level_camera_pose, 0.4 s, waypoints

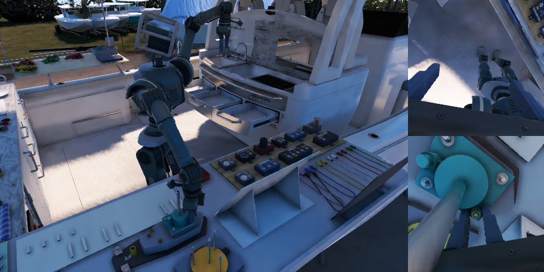R -45 774 713, 0 100 0, 17 0 99, 21. L 115 330 1574, 0 100 0, -31 0 -95, 110. Base. Camera 865, 0 51 86, 100 0 0
R489694428500600500517500599021 L529582644500600500469500405110 B500500500

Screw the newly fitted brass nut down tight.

R489694428500600500446500584028 L529582643
